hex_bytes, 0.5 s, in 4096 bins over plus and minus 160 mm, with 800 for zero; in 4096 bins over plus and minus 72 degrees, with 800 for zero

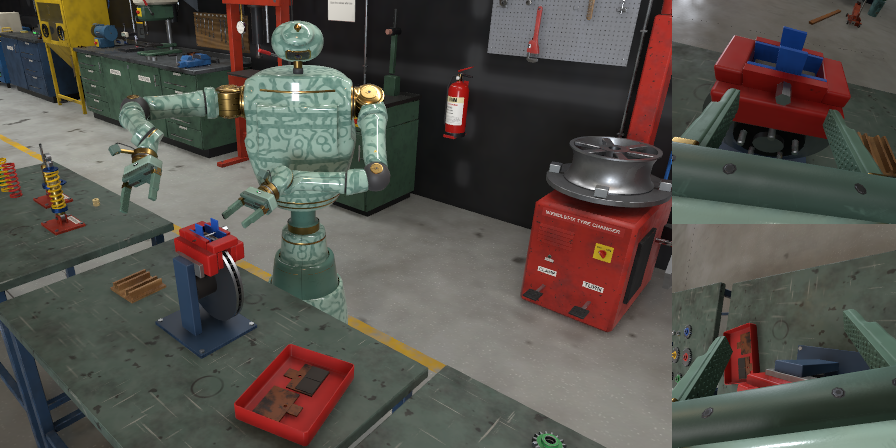R -532 552 1333, 3 64 -77, -82 45 34, 110. L -295 651 1443, -63 33 -70, -74 0 67, 83. Base. Camera 960, 0 42 91, 100 0 0

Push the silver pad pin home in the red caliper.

80080080080080080000081B7FA60F8008008002F1800800800
